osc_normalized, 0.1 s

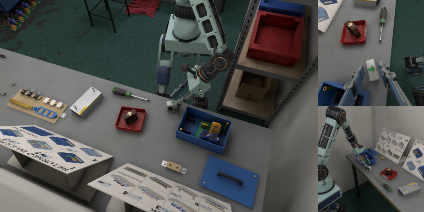R 450 1 88, 12 -56 -82, -98 -21 0, 40. Base. Camera 976 63 875, -52 -14 -84, -18 98 -5

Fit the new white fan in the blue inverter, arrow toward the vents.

[0.000, 0.000, -0.037, 0.000, 0.000, 0.000, 0.42, 0.000, 0.000, 0.000]
